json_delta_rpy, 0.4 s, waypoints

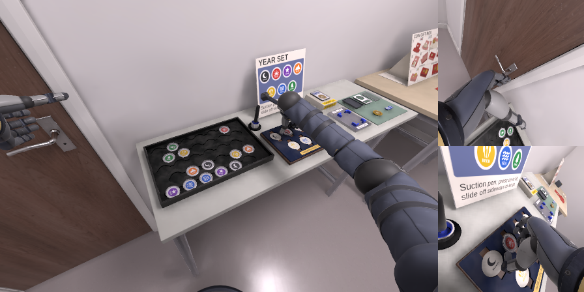R 690 -357 908, 0 -1 -100, 64 -77 1, 30, tips 16 16 107, 16 78 107, 7 44 75, -10 40 66, -21 39 60. L 483 321 1213, 89 -27 -37, -10 -91 40, 96, tips 15 12 123, 21 -106 124, 4 -106 125, -13 -107 122, -28 -104 102. Camera 130 -8 1425, 69 -7 -72, -10 -99 0

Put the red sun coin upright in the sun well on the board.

{"right": {"position": {"x": 1.8, "y": -3.0, "z": -8.6}, "rotation": {"roll": 0.1, "pitch": 0.0, "yaw": -0.2}, "grip": 0.31, "thumb": {"thumb_x": -0.1, "thumb_y": -0.1, "thumb_z": -0.1}, "index": {"index_x": -0.3, "index_y": 0.1, "index_z": -0.2}, "middle": {"middle_x": 0.0, "middle_y": 0.0, "middle_z": 0.1}, "ring": {"ring_x": -0.1, "ring_y": 0.0, "ring_z": 0.1}, "little": {"little_x": 0.3, "little_y": 0.1, "little_z": 0.1}}, "left": {"position": {"x": 0.2, "y": 0.4, "z": -0.2}}}
